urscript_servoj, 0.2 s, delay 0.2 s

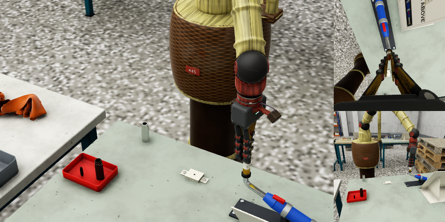R joints -37 42 22 69 0 47 134, 601 424 221, 0 0 -100, 99 -13 0, 8. Torso joints 455. Base. Camera 1687 933 1209, -67 -47 -58, -56 83 -3
servoj([-0.6384, 0.7371, 0.3800, 1.1968, -0.0001, 0.8210, 2.3445])
rq_move(240)
set_torso([0.455])
set_base([0.000, 0.000, 0.0000])

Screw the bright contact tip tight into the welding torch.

servoj([-0.6417, 0.7343, 0.3832, 1.1979, 0.0015, 0.8217, 2.9287])
rq_move(255)
